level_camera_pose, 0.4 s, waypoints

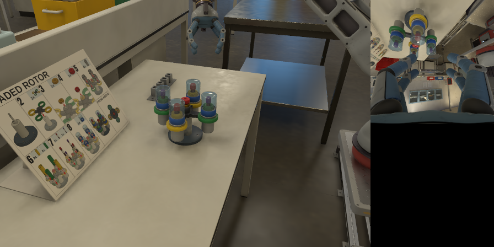R 72 332 1032, 4 69 -72, 100 0 5, 61, tips 18 -39 147, 18 39 147, -18 39 146, -18 -39 146. Base. Camera 601, 0 52 85, 100 0 0
R518583508504569428600500505061t500500500i500500500m500500500r500500500 B500500500

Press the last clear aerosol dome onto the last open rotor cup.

done
